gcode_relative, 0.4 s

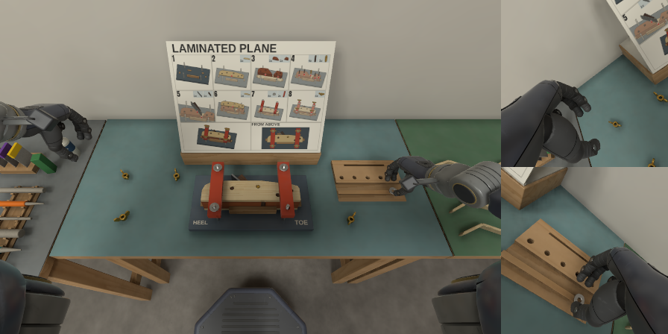R 428 -399 68, 0 0 -100, 100 3 0, 30, tips 15 24 125, 24 69 125, 6 69 125, -10 40 66, -22 39 59. L 430 377 243, 0 0 -100, -100 1 0, 43, tips 15 -18 125, 24 -75 126, 6 -76 125, -10 -40 66, -21 -39 59. Base. Head 0 57. Camera 102 0 667, 54 0 -84, 0 -100 0

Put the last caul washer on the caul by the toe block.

T1 G91 G1 X3.9 Y-24.4 Z-21.1 A0.3 B-0.2 C-1.3 S29.9
T2 G91 G1 X0.0 Y0.0 Z0.0 A0.0 B0.0 C0.0 S42.7
